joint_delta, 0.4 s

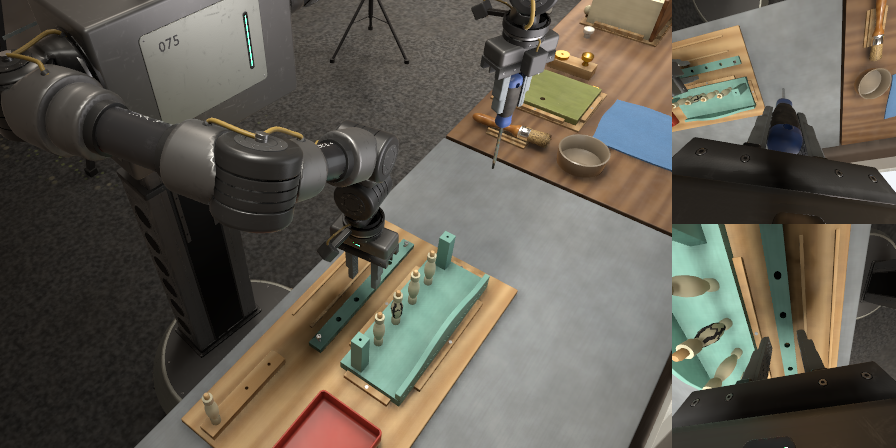R joints 92 -12 -115 93 -66 -1 92, 422 55 69, 5 -1 -100, -97 -22 -4, 36. L joints 135 44 -128 113 -74 26 135, 473 350 321, 0 1 -100, 30 95 1, 32. Torso joints 817. Base. Camera 860 -433 925, -49 47 -74, 71 71 -2

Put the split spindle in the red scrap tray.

R572452461593488415372500 L501500500501500501501468
